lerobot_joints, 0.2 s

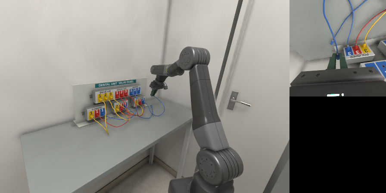R joints -10 39 59 7 58 -17, 733 74 981, 39 17 -90, -41 91 0, 11. Torso joints 345. Base. Camera -253 387 1298, 92 -23 -31, -22 -97 8
{"j1.pos": -9.7, "j2.pos": 39.2, "j3.pos": 58.6, "j4.pos": 7.2, "j5.pos": 57.9, "j6.pos": -17.2, "grip.pos": 10, "t1.pos": 345.3, "forward.pos": 0.0, "left.pos": 0.0, "turn_left.pos": 0.0}

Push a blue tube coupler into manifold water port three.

{"j1.pos": -13.4, "j2.pos": 36.5, "j3.pos": 60.0, "j4.pos": 7.0, "j5.pos": 59.2, "j6.pos": -16.7, "grip.pos": 0, "t1.pos": 345.3, "forward.pos": 0.0, "left.pos": 0.0, "turn_left.pos": 0.0}
